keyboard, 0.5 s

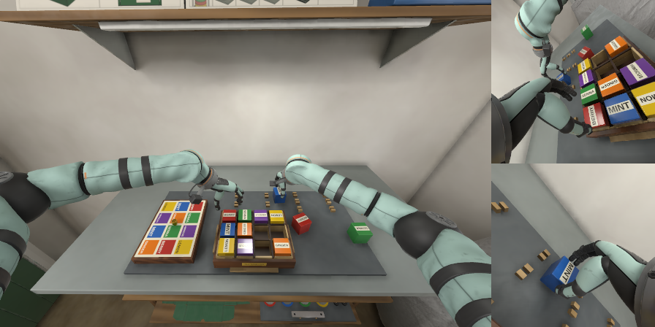R 140 473 498, 0 100 0, -7 0 100, 51, tips 13 7 105, 20 70 105, 5 71 105. L -58 416 372, 0 100 0, -92 0 -39, 59, tips 12 -3 105, 20 -75 105, 6 -75 106. Base. Camera 537, 0 56 83, 100 1 0

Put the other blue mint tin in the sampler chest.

R> d1 f4 x23 index 0 -4 0 middle 0 -8 0 L> d1 s1
